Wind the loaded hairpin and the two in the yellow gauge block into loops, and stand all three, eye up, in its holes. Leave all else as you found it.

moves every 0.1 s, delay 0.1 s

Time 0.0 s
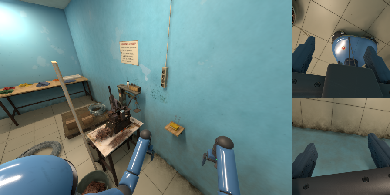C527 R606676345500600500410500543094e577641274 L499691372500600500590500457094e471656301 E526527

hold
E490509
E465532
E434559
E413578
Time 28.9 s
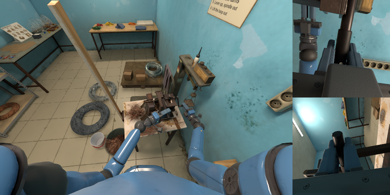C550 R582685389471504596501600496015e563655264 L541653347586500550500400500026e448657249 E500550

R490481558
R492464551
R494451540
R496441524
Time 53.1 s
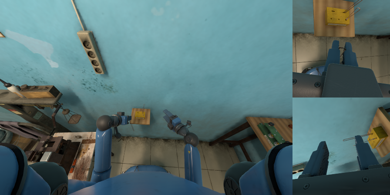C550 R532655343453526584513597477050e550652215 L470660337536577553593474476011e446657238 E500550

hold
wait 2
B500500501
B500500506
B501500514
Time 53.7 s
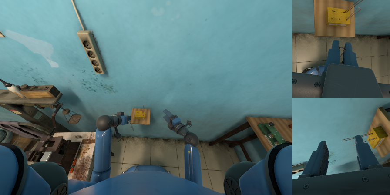C550 R532655343453526584513597477050e550652215 L470660336535577553593474476011e446657238 E500550

B501501522
B501501529
B501501536
B501501542
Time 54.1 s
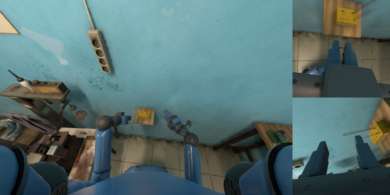C551 R532655343453526584513597477050e550652215 L470660336535577553593474476011e446657238 E500550

B501501548
B502501554
B502501560
B502501565
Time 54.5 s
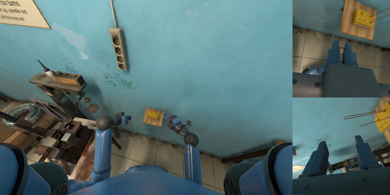C550 R532655344453526584513597478050e550652214 L470660337535577553593474476011e446657239 E500550

B502501569
B502502573
B502502576
B503502579
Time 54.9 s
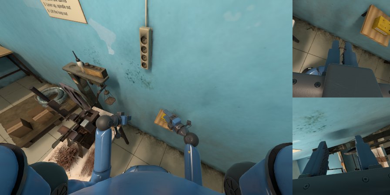C551 R532655343453526584513597477050e550652214 L470660336535577553593474476011e446657239 E500550

B503502581
B503502582
B502501582
B502501582
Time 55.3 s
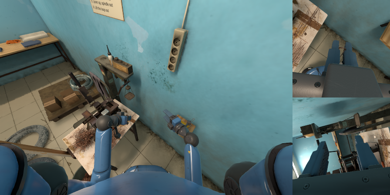C551 R532655343453526584513597477050e550652213 L470660336536577553593474476011e447657239 E500550

B502502581
B503502580
B503502578
B502502576
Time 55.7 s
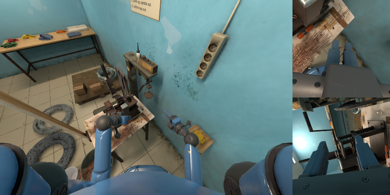C550 R532655344453526584513597477050e550652214 L470660337536577553593474476011e447657239 E500550

B502502573
B502501568
B502501563
B502501558
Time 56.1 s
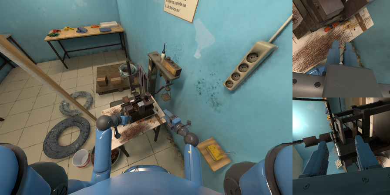C551 R532655343453526584513597477050e550652214 L470660336536577553593473476011e447657239 E500550

B502501553
B501501547
B501501541
B501501534
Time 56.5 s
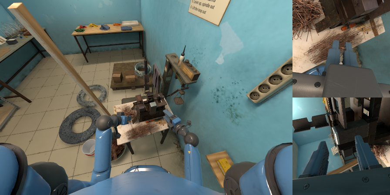C551 R532655343453526584513597477050e550652214 L470660336536577553593474476011e446657238 E500550

B501501527
B501500520
B501500513
hold
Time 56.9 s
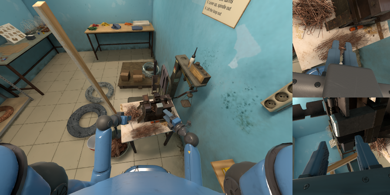C550 R532655343453526584513597477050e551652215 L470660336536577553593473476011e446657238 E500550

hold
hold
hold
R503499502 L501499501499498498500
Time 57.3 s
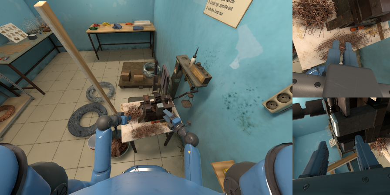C550 R532655343453526584513597477050e550652215 L470660336535577553593474476011e446657237 E500550

R507498505501501501500 L502499502496495495500
R512496509501503501500 L503499505493490490500
R518494513501504501500 L505498507490486486500
R525492518502504502500 L507497509486483483500
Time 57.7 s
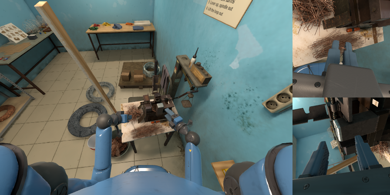C550 R536654346455524586511597478050e550652217 L471659338538577551592462489011e446657240 E500550

R531491521503504503500 L508496510483480480500
R536489523504505503500 L508496510482479480500
R538488523504505502500 L508496510481479481500
R538487521503504502500 L508496510480480481500
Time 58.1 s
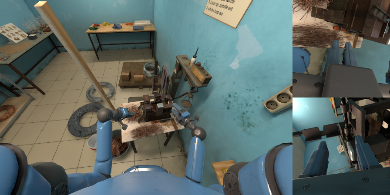C551 R550650356459518590506598482050e548655227 L474658342546577545575439527011e446657248 E500550

R539486518504504501500 L508496510480480482500
R540486516504504501500 L507496509479480483500
R541485514504504501500 L507496509477480484500
R541484513504504501500 L508496509476481485500
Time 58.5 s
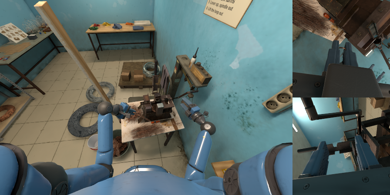C550 R568644364464512592503599488050e551657240 L478656346555576536543438566011e446656258 E500550

R540484511504504501500 L508496509476481485500
R536486509504503501500 L508496509475481486500
R531488507503502500500 L508496509474481488500
R521491505 L507496510475482490500
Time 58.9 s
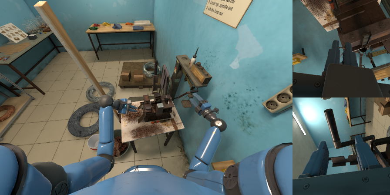C551 R584637368468506595501600494050e557657250 L481654351563574524508463593011e446654268 E500550

R513495503501501500500 L506498512476484491500
R505498501 L504501516480487494500
R501499500 L502505519486491498500
L501509522492495501500
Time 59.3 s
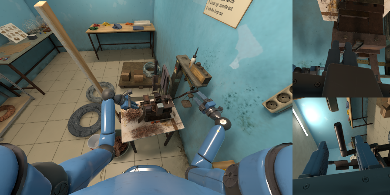C550 R589635370469505595501600495050e560657254 L483654357567573514484496599011e446651278 E500550

L500511524496498503500
L499508519498499504500
L499505512500500503500
L499502506
